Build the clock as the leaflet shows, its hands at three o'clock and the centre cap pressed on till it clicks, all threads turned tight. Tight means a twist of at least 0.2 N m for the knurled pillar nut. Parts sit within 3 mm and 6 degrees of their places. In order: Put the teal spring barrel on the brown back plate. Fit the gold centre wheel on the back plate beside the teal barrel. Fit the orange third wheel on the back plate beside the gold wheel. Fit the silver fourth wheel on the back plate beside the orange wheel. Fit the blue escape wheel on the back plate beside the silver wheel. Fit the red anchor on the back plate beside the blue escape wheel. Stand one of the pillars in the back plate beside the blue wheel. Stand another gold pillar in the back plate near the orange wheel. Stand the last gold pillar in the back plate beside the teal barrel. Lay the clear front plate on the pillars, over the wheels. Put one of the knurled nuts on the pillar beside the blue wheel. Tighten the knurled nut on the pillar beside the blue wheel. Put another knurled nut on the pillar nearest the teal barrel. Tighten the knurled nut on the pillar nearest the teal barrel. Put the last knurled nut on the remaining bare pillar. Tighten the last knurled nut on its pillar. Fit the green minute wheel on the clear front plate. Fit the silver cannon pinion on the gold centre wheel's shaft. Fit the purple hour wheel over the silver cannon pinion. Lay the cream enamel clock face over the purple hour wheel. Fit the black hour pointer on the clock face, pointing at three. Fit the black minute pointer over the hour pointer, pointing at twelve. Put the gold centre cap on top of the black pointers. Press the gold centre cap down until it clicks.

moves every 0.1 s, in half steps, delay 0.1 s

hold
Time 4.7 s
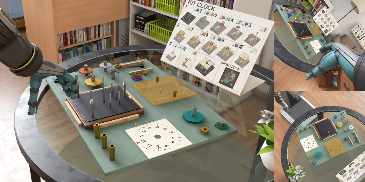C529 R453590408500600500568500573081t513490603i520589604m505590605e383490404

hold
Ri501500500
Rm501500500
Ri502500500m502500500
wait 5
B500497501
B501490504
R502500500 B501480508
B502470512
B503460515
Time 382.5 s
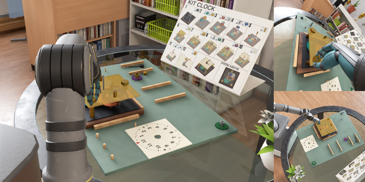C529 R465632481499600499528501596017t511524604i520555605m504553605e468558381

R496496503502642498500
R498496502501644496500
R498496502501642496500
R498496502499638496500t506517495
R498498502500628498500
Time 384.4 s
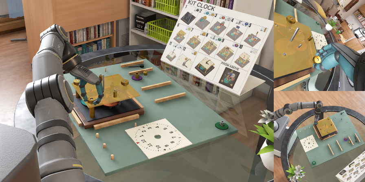C529 R464631481500600500594500465023t510521604i520557605m504556606e452589411

Rt502496500i500505500m501508499
Ri500502500m501505499
Rm501501500
hold
R502500500
R502500500500482500500
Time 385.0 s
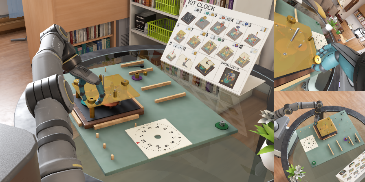C529 R464631481500600500594500465033t512517604i520562605m505563605e452590411

R502500500500446500500
R502498498500412500500
R502498498500386500500
R502498498500372500500
R500498498500364500500
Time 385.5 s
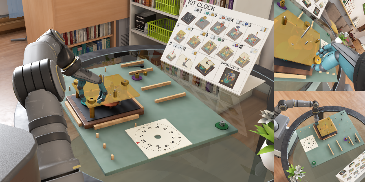C529 R465632481500600500597500523033t512517604i520562605m505563605e452571396

R499498496502360500500
R499498496502360500500
R499500496500364502500
R500498498500372502500
R502496502502382502500
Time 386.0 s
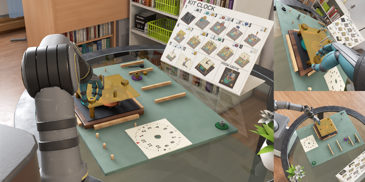C529 R464632480500600499534501594033t512517604i520562605m505563605e464559382

R504496501502388502500
R507498503502388500500
R505496503502386502500
R503496504503376504500
R501494504501368504500
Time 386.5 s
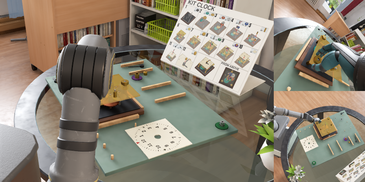C529 R464632481502600499454502589033t512517604i520562605m505563605e479561385

R501494504501362506500
R502496502501360504500
R504498499501364504500
R506500499500368502500
R506500499498400502500
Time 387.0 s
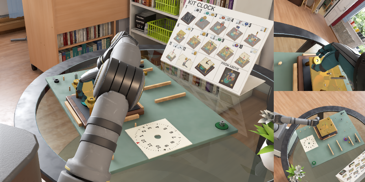C529 R464631481501600501402500520033t512517604i520562605m505563605e490574399

R504502499498442502500
hold
R502500498
hold
hold
hold
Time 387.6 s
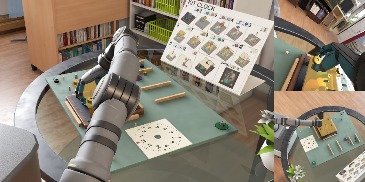C529 R464632481499600500401499485033t512517604i520562605m505563605e488588410

Rt500504500i500495500m500496500
R502498500500500498500t500505500i500494500m500495500
Rt500505500m500495500
Rt500505500i499494500m500495500
Rt500502500i499494500m500495500
R500500500500506500500t500499500i500499500m500495500
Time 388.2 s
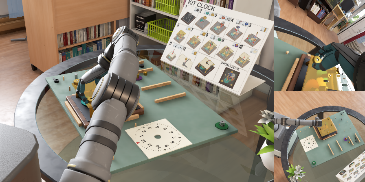C529 R465631481500600500401500485022t512521605i520555606m505556605e487588410

R500500500500540500500t501503499i500497499m500499499
R502500500500580500500t501511497i499494498m500497498
R502498500500614500500t501516496i499492498m500496498
R502498498500630500500t502516496m500495498
R502498498500638500500t503516495i498492497
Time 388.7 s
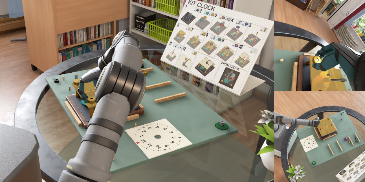C529 R464632481501600499405501530019t511522604i521554606m505554605e490577401

R502498498502638500500t504518495i498491497m500495498
R502498500502634500500m500494498
R500498500502626500500
R500498500502618500500i498490497
R498498498502614500500
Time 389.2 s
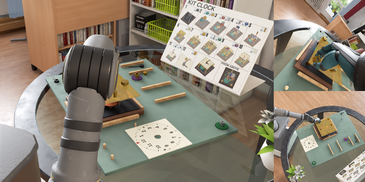C529 R465632481500600498479501598018t511523604i521554606m505554605e475559382

R498498500502612500500
R498498500502620500500
R498498502502628498500
R498498502501636496500
R500498502499640496500
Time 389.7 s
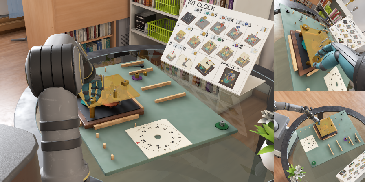C529 R465632481498600499562502578018t511524604i521554606m505554605e461561384

R500498502499640496500
R500498502499640496500
R498498500499634496500t505517495
R498498502499626496500
R498498500498600498500
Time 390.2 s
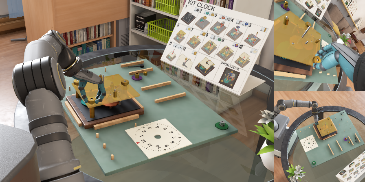C529 R465632481499600501600501491018t511523604i520553605m505554605e451578403

R500498500498560498500t506518494
R500498498
hold
hold
R500498500
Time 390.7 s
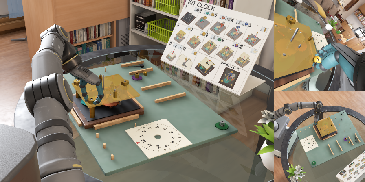C529 R465632481500600501594500465018t512523604i520554606m505555605e452589410

Rt504513497i499492498m500494498
Rt501504499i500497499m500498499
Rt500499500i500501500m500501500
Rt500499500
Rt501499500i499502500m500502500
Rt501498500i500503500m500502500
Rt501495500i500507500m500506500
Rt501495500m500506500
Rm500504500
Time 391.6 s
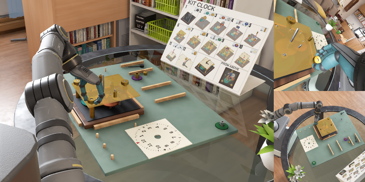C529 R465631481500600500594500465028t512519604i521560606m505560605e452589410

Rt500499500
hold
hold
R502500500500494500500
R502498500500464500500
R502498500500428500500
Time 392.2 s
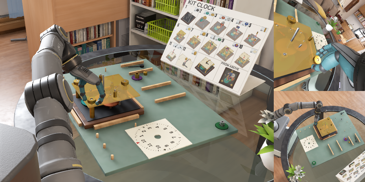C529 R465632481500600500594500467033t512517604i521562606m505562605e452589410

R502496498500396500500
R500498498500378500500
R500498498500368500500
R500498498500362502500
R500498498500362502500
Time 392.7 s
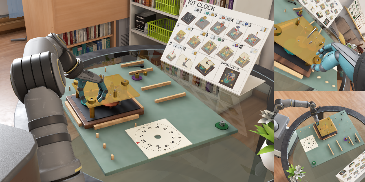C529 R465632481500600499586500551033t512517604i521562606m505562605e455565390

R500498498500362502500
R500498498502368500500
R502498500502376500500
R504496501502384500500
R507496503502388502500
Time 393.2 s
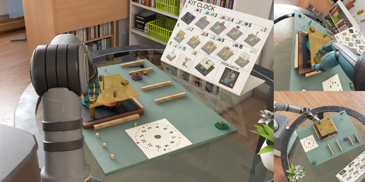C529 R464632480500600498518502598033t512517604i520562606m505562605e466559382

R505496503502388502500
R505496503503380504500
R503496504503372504500
R503494504501366504500
R502494502501362504500
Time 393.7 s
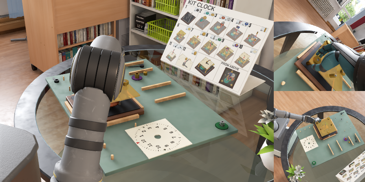C529 R464632481502600499430502571033t512517604i520562606m505562605e484564389

R502496502501362504500
R504498501499364504500
R504500499498394502500
R506502499498438502500
R504502497
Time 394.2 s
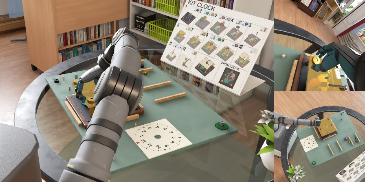C529 R464631481501600500400501498033t512517604i520562606m505562605e489581405

hold
R502500500500498500500
hold
hold
hold
Rt500504500i500494500m500496500
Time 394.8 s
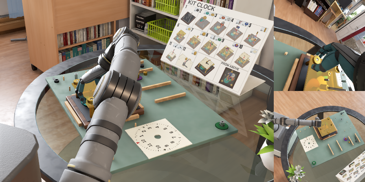C529 R465632481500600500400500492033t512517604i520562606m505562605e488585408

Rt500505500i500493500m500495500
Rt500505500i499493500m500494500
Rt500505500i499493500m500494500
Rt500504500i500498499m500494500
R500498500500508500500t500499500i500498499m500494500
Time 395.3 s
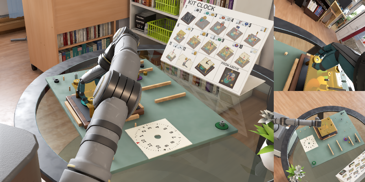C529 R465632481500600500400500492021t512522605i520556606m505555606e488585408

R500498500500544500500t501503499i500494499m500498499
R502498500500586500500t501511497i499491498m500496497
R502498498500620500500t502518495i498490497m500494496
R504498497500634500500t503520494i498490497m500493497
R502498498500638502500
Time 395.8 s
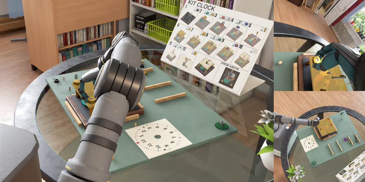C529 R464632481501600499412501547018t510522604i520553605m506553604e489570395

R502498498502638502500
R502498498502632500500t506518495i498490497
R500498498502624500500
R498498498502616500500
R498498498502612502500
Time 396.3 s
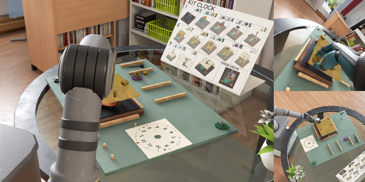C529 R465632481500600499478501598018t511523604i521554606m506553605e477560383

R496498499502612500500
R496498501502620500500
R496498501502628498500
R498498502502634498500
R498498502502638498500t507517495i498488496
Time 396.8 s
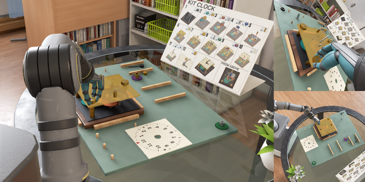C529 R465632481499600499567501574018t511523604i521554606m506553605e459561385

R498498502502638498500
R496498503500636498500
R496498503500630498500
R497498505500622498500
R498498502500590498500
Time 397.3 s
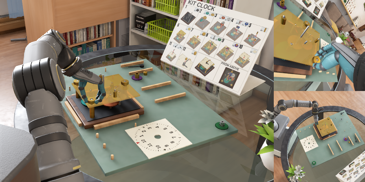C529 R465632481500600500599500487018t510522604i521553606m506553605e450580404

R498500502500552500500
R498498502500520500500t509519494i497490497m499492497
R500498502
hold
R500498502
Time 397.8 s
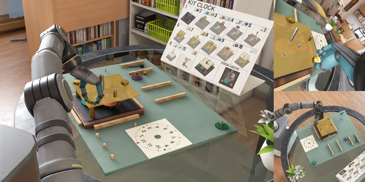C529 R465632481500600500594500465018t512523604i520554606m505553605e452589410

Rt505512497i499492498m500495498
Rt501503500i500498500m500499500
Rt499499500i500501500m500501500
Rt500499500i500501500m500502500
Rt500498500i500502500m500502500
Rt501498500i500502500m500502500
Rt501494499i500508499m500506499
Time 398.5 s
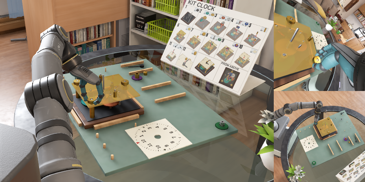C529 R465631481500600500594500465023t511521605i520556607m504556606e452589410

Rt501495500i500506499m501506499
Rt501497500i500504499
Rm501502500
hold
hold
R502500500500490500500
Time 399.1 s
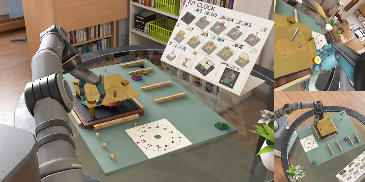C529 R465631481500600500594500465034t512516604i520563605m506563605e452589410

R502498500500456500500
R502498500500420500500
R502496498500390500500
R500498498500376500500
R500498498500368500500
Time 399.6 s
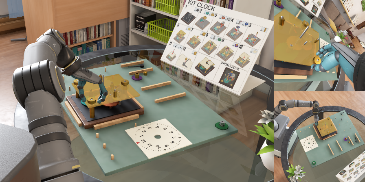C529 R465632481500600500598500518034t512516605i520563605m506563605e451572397

R500498498500366500500
R500498498500366500500
R500498498502366502500
R500498498502372502500
R502498500502380502500
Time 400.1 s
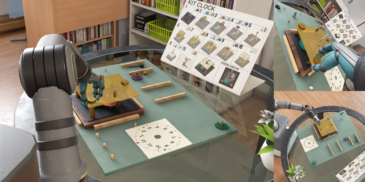C529 R464632481500600499549501587034t512516605i520563605m506563605e460561384

R504496501502386500500
R507496503502388500500
R507496503502388502500
R505496503503380504500
R503494504503374504500
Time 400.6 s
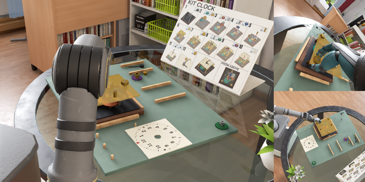C529 R465632481502600499469502595034t512516605i520563605m506563605e475559382

R501494504501368504500
R500494502501366504500
R502496502501366504500
R506500499501376504500
R506502499500414502500
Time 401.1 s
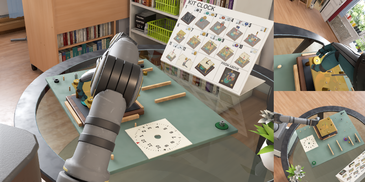C529 R464631481501600500402500522034t512516605i520563605m506563605e490576401

R506502499498454502500
hold
hold
R500500500500500500500
hold
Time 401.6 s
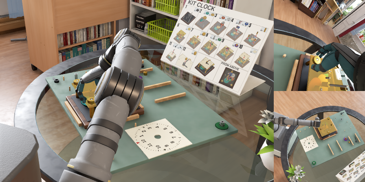C529 R465632481500600500400500502034t512516605i520563605m506563605e489582406

hold
Rt500501500i500499500
Rt500506500i500495500m500496500
R500496500
Rt500505500i500495500m500496500
Rt500504500i500495500m500496500
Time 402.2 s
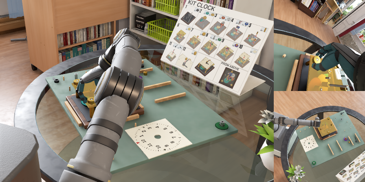C529 R465631481500600500400500502026t513521605i520558605m506559605e489582406

Rt500499500i500495500m500496500
R500500500500506500500t500499500i500495500m500496500
R500498500500542500500i500500499m500496501
R502498500500584500500i500501500m500496501
R502498500500616500500m500495500
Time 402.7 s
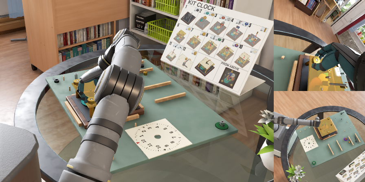C529 R464631481500600500402500521022t512519605i520555605m506554606e490576401

R504500497500630500500t500503499m500499499
R504500497500634500500t501510498i499496499m500496498
R504500497502634500500t502517496i499493498m499494497
R502498498502626500500t503519495i499491497m499490496
R500498498502620500500
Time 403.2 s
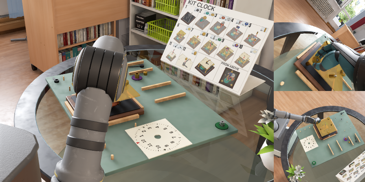C529 R465632481500600499452501588019t512522604i520554605m505553606e482562387

R500498500502614500500m500489495
R498496500502612500500
R498496500502612500500
R498496500502620500500
R498496500502626498500
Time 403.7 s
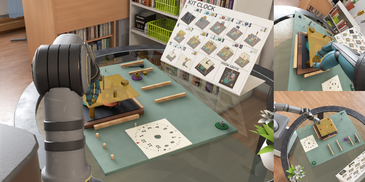C529 R465632481499600499532502595018t512523604i521554605m506554606e467559381

R498496502501632496500
R498496502501634496500
R498496502501634496500
R498496500502632498500
R498496500500626498500
